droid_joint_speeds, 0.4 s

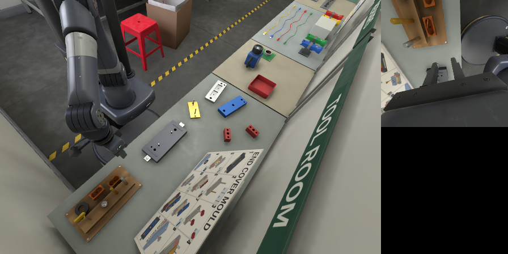R joints 40 20 89 7 71 41, 391 -239 107, 9 9 -99, -99 -12 -10, 34. Torso joints 356. Base. Camera 711 -314 721, -26 46 -85, 78 62 9

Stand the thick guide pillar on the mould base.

[-0.30, -0.11, 0.20, -0.57, -0.70, -0.40, 0.69, 0.000, 0.000, 0.000, 0.000]
